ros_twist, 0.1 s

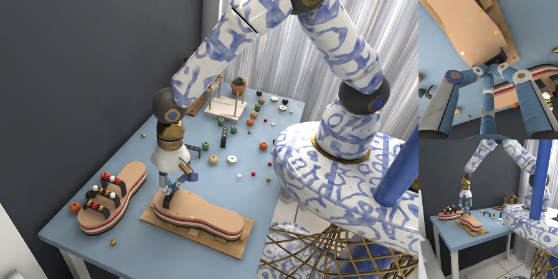R 425 306 886, 1 0 -100, 83 56 1, 3, tips 0 -8 147, 9 5 147, -9 5 147. Base. Camera 145 742 1490, 29 -70 -65, -90 -43 6

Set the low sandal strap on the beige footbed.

twist: {linear: {x: 0.000, y: 0.000, z: 0.000}, angular: {x: 0.00, y: 0.00, z: 0.00}}
gripper: {position: 0.000}
thumb: {thumb_x: 0.000, thumb_y: 0.000, thumb_z: 0.000}
index: {index_x: -0.012, index_y: -0.014, index_z: 0.001}
middle: {middle_x: 0.011, middle_y: -0.016, middle_z: 0.000}
cmd_vel: {linear: {x: 0.000, y: 0.000}, angular: {z: 0.00}}
